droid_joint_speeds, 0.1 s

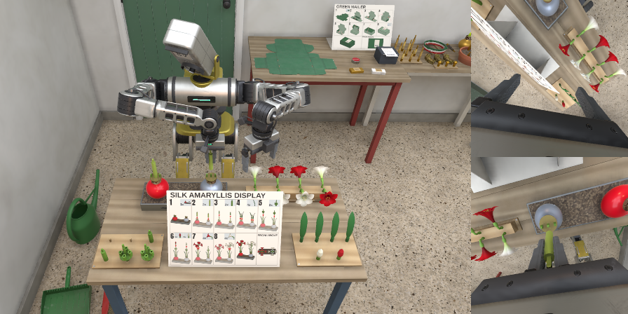R joints 115 7 -101 101 -66 78 88, 340 46 231, -2 0 -100, 2 -100 0, 15. L joints 122 34 -100 70 113 -106 72, 500 222 381, 0 0 -100, -57 82 0, 110. Torso joints 334. Base. Camera 1415 104 1254, -73 3 -68, 1 100 3

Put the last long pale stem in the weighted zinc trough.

[-0.02, -0.03, -0.05, -0.11, -0.07, 0.02, -0.10, 1.00, 0.00, -0.01, 0.00, -0.01, 0.00, 0.00, 0.00, 0.00, 0.000, 0.000, 0.000, 0.00]
